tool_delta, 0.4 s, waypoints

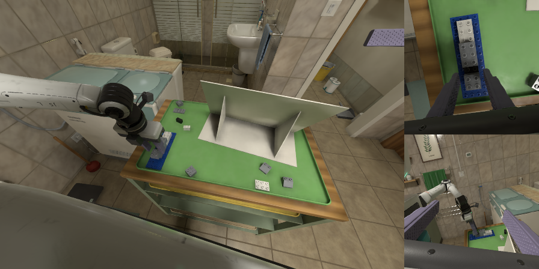R 294 50 223, -97 7 23, 24 34 91, 128. L -180 436 293, 3 98 17, 98 0 -20, 48. Base. Head 15 50. Camera 498, 0 77 64, 100 0 0

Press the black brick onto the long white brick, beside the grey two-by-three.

R500500501500500500500 L561506483498508508500 B500500500
